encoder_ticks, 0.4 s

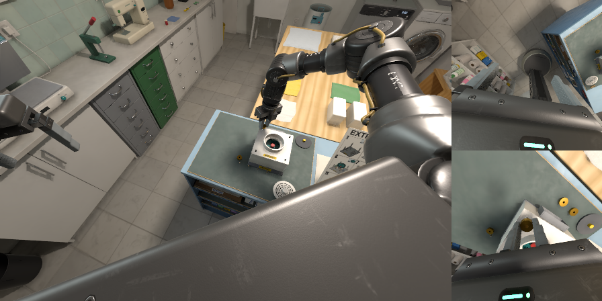R joints 93 40 -124 85 -58 5 -50, 544 -378 136, -1 0 -100, 10 -100 0, 25. L joints -47 137 72 128 -81 32 172, 411 280 453, 0 0 -100, 0 -100 0, 110. Torso joints 941. Base. Head -20 58. Camera 115 -24 743, 50 -18 -85, -34 -94 0
3102,2507,635,3021,1388,2099,1480,25,1511,3608,2870,3501,1127,2409,4010,110,941,0,0,2048,1821,2708

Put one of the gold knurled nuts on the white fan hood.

3088,2503,634,3009,1398,2095,1475,0,1511,3608,2869,3500,1127,2409,4010,110,941,0,0,2048,1823,2708
